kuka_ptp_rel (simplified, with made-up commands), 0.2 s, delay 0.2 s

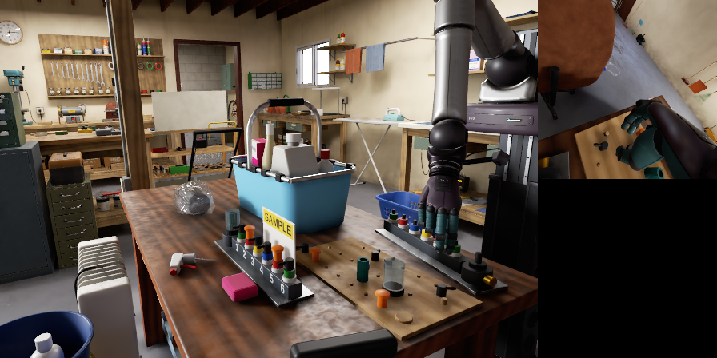R joints -8 61 10 104 -18 -19 -7, 530 191 128, 0 0 -100, 82 58 0, 29, tips 15 25 124, 24 68 125, 6 69 126, -10 40 66, -22 39 60. Torso joints 845. Base. Camera 1165 652 435, -44 -87 -22, -89 45 -3

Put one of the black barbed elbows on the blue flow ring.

PTP_REL {A1 -0.32, A2 2.45, A3 -0.45, A4 -1.32, A5 0.05, A6 -1.16, A7 -0.28}
GRIP(17.2)
SET_thumb({thumb_x 0.0, thumb_y 3.6, thumb_z -0.5})
SET_index({index_x 0.0, index_y -1.6, index_z -0.4})
SET_middle({middle_x 0.0, middle_y -2.7, middle_z -0.2})
SET_ring({ring_x 0.0, ring_y -0.5, ring_z -1.7})
SET_little({little_x -0.2, little_y -0.1, little_z -1.8})
